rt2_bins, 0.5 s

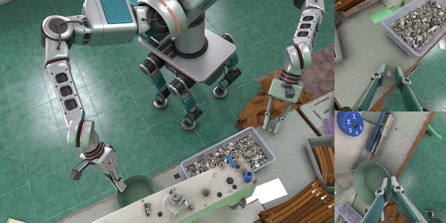R 430 -791 51, 38 -6 -93, -89 -29 -34, 5. L 674 -265 29, 16 -55 -82, -96 -28 0, 26. Camera 854 -842 1063, -42 31 -85, 72 69 -11

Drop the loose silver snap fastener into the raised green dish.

0 138 180 174 127 128 149 255 128 128 128 128 128 128 209
